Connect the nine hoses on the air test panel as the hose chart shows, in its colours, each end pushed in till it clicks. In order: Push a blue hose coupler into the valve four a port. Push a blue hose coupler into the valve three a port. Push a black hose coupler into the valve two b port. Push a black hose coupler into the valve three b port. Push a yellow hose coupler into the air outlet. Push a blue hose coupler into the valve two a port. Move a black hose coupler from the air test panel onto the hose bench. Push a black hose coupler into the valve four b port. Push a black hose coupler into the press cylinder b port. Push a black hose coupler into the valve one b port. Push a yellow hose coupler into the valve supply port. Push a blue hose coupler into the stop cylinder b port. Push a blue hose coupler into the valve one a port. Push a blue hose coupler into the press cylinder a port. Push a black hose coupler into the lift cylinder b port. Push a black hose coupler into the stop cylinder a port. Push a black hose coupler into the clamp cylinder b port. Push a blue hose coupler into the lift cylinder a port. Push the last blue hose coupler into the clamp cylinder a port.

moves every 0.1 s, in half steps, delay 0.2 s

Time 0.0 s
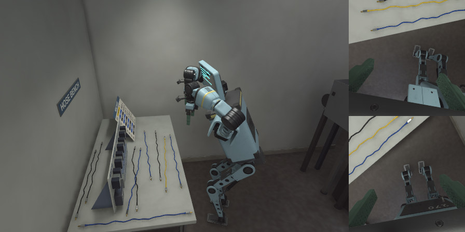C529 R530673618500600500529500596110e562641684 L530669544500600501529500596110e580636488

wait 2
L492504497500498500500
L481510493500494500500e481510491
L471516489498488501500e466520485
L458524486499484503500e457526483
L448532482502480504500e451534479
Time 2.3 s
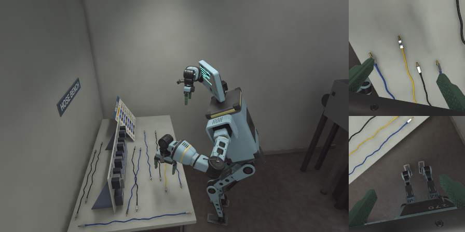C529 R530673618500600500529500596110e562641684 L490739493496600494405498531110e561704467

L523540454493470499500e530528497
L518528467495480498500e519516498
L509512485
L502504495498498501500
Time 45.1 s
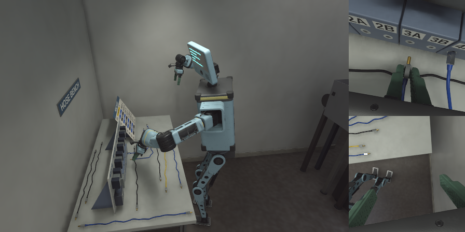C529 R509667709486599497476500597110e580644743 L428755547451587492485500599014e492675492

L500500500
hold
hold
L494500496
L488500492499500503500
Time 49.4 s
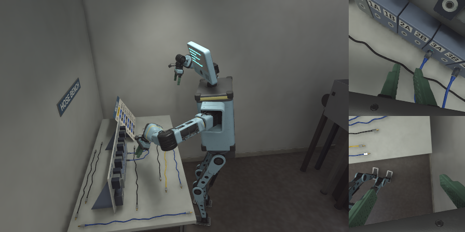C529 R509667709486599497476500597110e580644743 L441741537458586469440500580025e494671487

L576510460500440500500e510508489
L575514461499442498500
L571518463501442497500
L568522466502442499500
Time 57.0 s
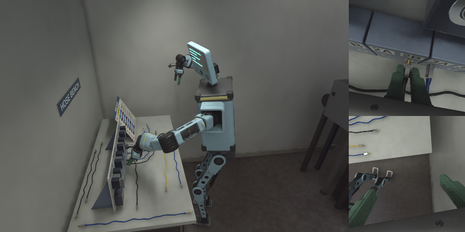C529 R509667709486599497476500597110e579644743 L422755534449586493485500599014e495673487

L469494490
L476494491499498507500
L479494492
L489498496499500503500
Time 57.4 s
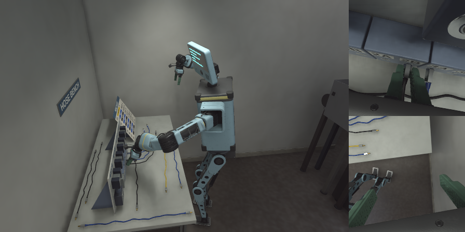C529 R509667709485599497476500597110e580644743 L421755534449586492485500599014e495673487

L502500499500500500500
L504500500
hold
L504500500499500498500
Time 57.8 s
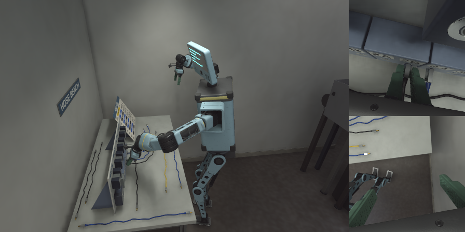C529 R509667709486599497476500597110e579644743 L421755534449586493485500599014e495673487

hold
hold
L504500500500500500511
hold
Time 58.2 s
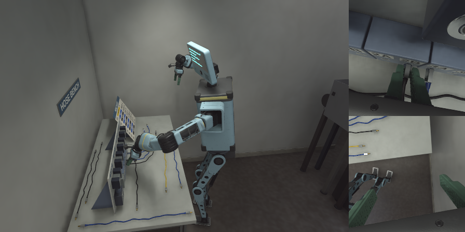C529 R509667709486599497476500597110e579644743 L421755534449586492485500599014e495673487

hold
hold
L500498500499500498520
L507488501
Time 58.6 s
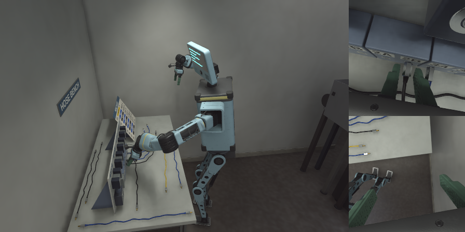C529 R509667709486599497476500597110e579644743 L422755534449585492485500599025e495673487

L515474500500498500500
L527458492501488502500e515476480
L539446480501478502500
L548450460500464500500
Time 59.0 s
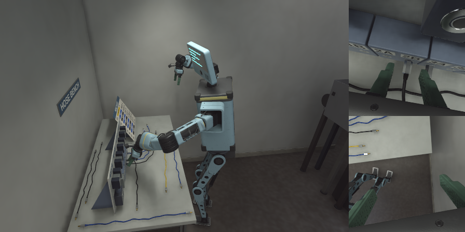C529 R509667709486599497476500597110e579644743 L425750533449586490482500598045e497670484

L551462439500452500500
L553476425500444500500
L556490415500440500500
L559500404500440500500
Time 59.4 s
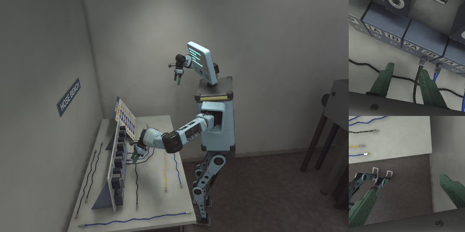C529 R509667709486599497476500597110e579644743 L434741524453585477456500590045e504667477

L560504400500440500500
L555506395500440500500
L544510396500442500500
L530516394499442498500
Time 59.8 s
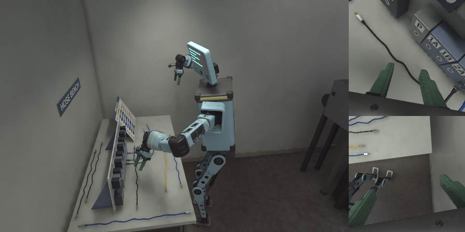C529 R509667709486599497476500597110e580644743 L447741503468586460421499562045e513668470

L516520396501442497500
L500524401502442499500e496498502
L492530407500444500500
L488536417500452500500
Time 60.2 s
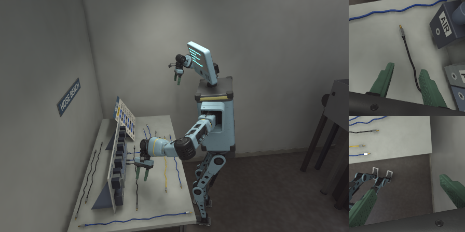C529 R509667709486599497476500597110e579644743 L452746478492586450401500517045e517668468

L491540432500462500500
L494532454500474500500
L497522475500486500500
L499510489
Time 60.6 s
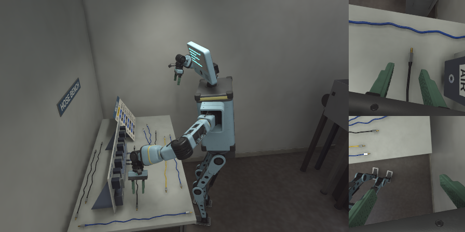C529 R509667709486599497476500597110e579644743 L450753464506587450401500488045e512671471

hold
hold
L501508497500500500503
L501518493
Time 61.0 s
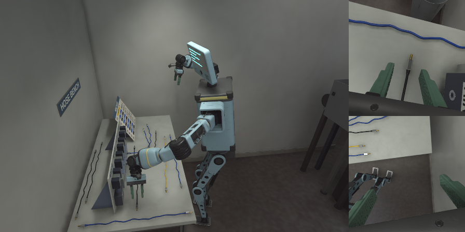C529 R509667709486599497476500597110e579644743 L450755462508587451401500484045e511671471

L504530489
L505538487
L504538485
L504534489
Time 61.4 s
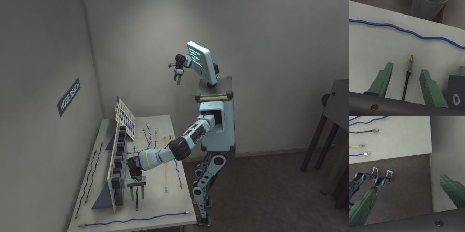C529 R509667709486599497476500597110e579644743 L450760460508587451401500484048e510673472

L503528492
L502524495
L501518497
L499512498
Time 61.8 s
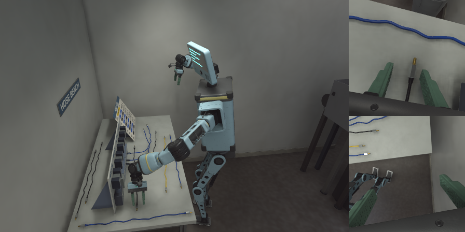C529 R509667709486599497476500597110e579644743 L451767457508587451401500484048e509676474

hold
L500502500
L500500500500500500460
L500500500500500500460
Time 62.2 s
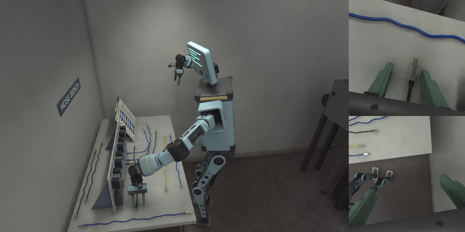C529 R509667709486599497476500597110e579644743 L451769457508587451401500484048e509677474

L500500500500500500460
hold
hold
hold
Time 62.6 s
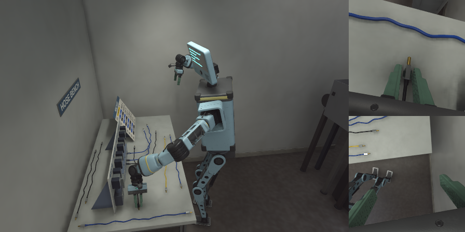C529 R509667709486599497476500597110e579644743 L451769457508587451401500484014e509677474

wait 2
L505492502
L510482502502500499500
L517462503501498493500
L528440504499496487500
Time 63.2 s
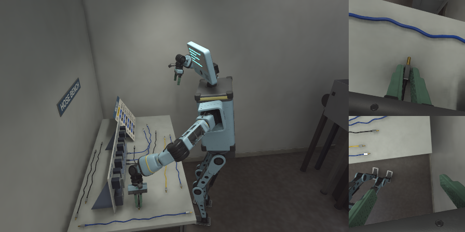C529 R509667709486599497476500597110e579644743 L452768457508587451401500484014e510676473

L539416508501492484500
L546400510504486480500
L547392516512478479500
L545388521522470481500
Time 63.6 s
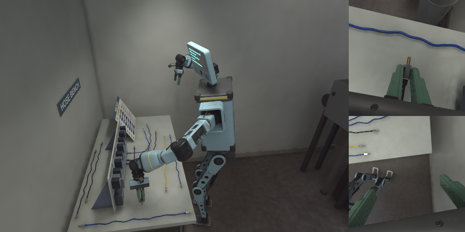C529 R509667709486599497476500597110e579644743 L459753459518586452402509480014e516670468

L539396526538464487500
L531404530551460496500
L521410532558460506500
L513410534560466516500
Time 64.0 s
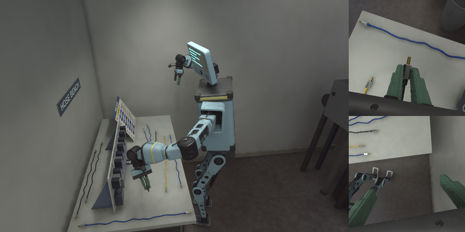C529 R509667709486599497476500597110e579644743 L468728464535592484412527462014e524665464

L508402536558474526500
L505390535551484534500
L502380534535498543500
L502372532519510551500e557506485
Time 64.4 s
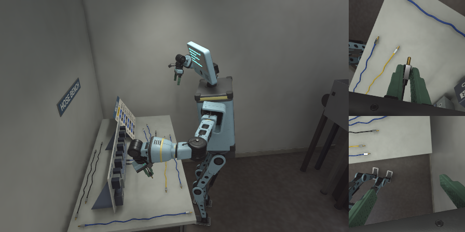C529 R509667709486599497476500597110e579644743 L471706472517594528414529458014e537663459

L499366531504518556500e542512492
L496364530491520557500e527510496
L494360536482522561500e513502499
L491356542478522563500e498496501
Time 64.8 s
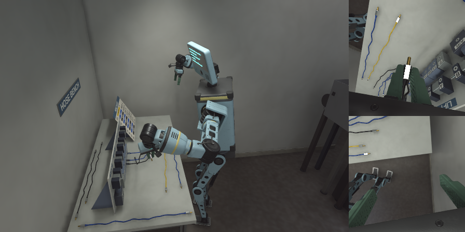C529 R509667709486599497476500597110e580644743 L471681477487593534405499467014e547664457

L488354550476522564500e481488502
L486356559475522565500e469480505
L482366570469520561500
L477382579460518556500
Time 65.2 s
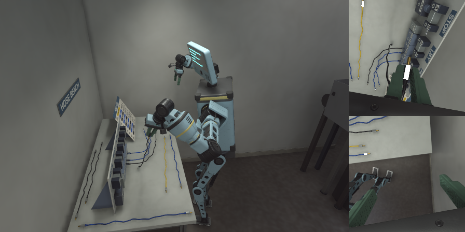C529 R509667709486599497476500597110e580644743 L470650487449583524414451487014e544662457

L473400590454516552500
L471418599452516549500
L466434613457520544500
L463444625464524541500
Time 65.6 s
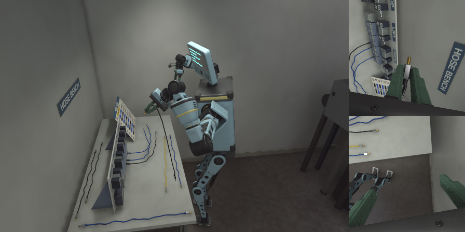C529 R509667709486599497476500597110e580644743 L464624508419558508445419522014e532652461

L460454637472532539500e443462533
L460460646478538534500e445462539
L459466655481540531500e437462549
L459472660483538525500
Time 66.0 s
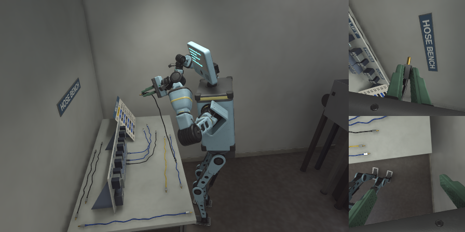C529 R509667709486599497476500597110e580644743 L457614533408537514474416547014e518643470

L457480661480534524500
L456480659480528523500
L456488659478522519500e429460599
L456492657479518516500e436462609
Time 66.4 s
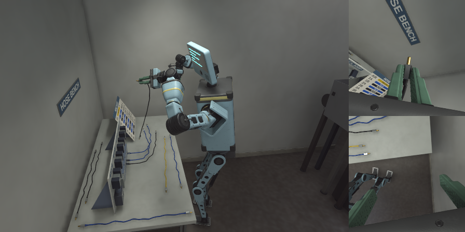C529 R509667709486599497476500597110e579644743 L447608571409522536507423564014e502635486

L455496655480514514500e443466616
L453504656483510510500e448474627
L452508654487508506500e460476633
L454512653491508504500
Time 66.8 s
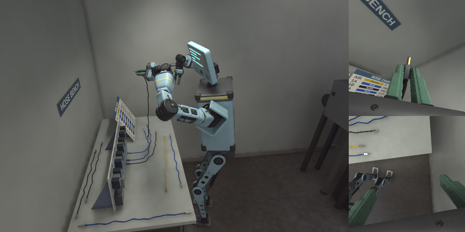C529 R509667709486599497476500597110e580644743 L439606601411519542521434572014e489627512

L455518651498512501500
L456524653508518498500
L457534650519530498500
L461546646527538496500
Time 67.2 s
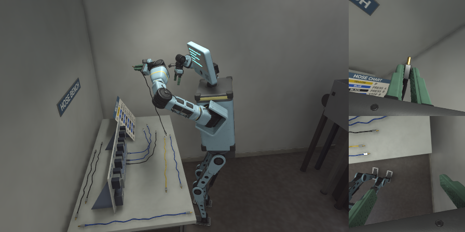C529 R509667709486599497476500597110e579644743 L430609635415519549528438573014e484627540

L466564626528540494500
L473580603524538491500
L478596563510524489500
L486610526493508485500
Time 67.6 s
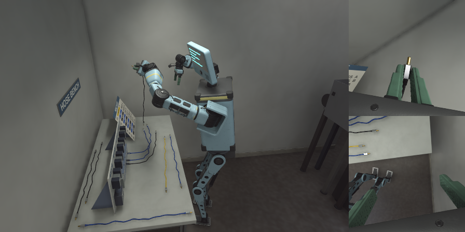C529 R509667709486599497476500597110e579644743 L423620665432511572543426551014e480642557

L495620485474492486500
L503624450459480488500
L510618421450476492500
L514612401446478496500
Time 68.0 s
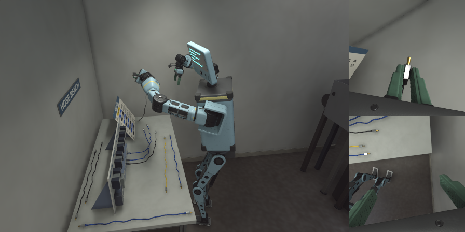C529 R509667709486599497476500597110e580644743 L421648667434528570535430562014e479648556

L518604386450484497500
L523602377457490493500
L526602369465494490500
L527600367473498488500e504512399
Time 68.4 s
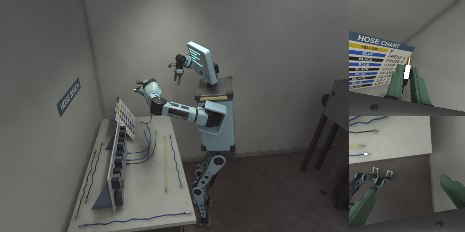C529 R509667709486599497476500597110e580644743 L426671644428550547526456586014e477648542

L528598366480498485500
L530598365484498483500
L529602368485496481500
L526604369486492480500
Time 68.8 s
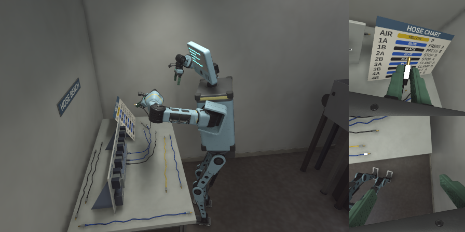C529 R509667709486599497476500597110e580644743 L431689619431562538522468592014e479652519

L524608375486490480500
L522612380484488479500
L515620385484486479500e528530445
L506622394482484480500
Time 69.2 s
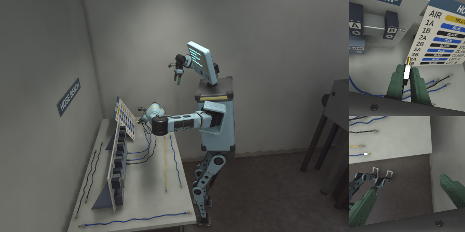C529 R509667709486599497476500597110e580644743 L437716588440576525511477597014e485661500

L493622404481484482500
L481614416482482484500
L471596427482482490500
L464576442484486494500
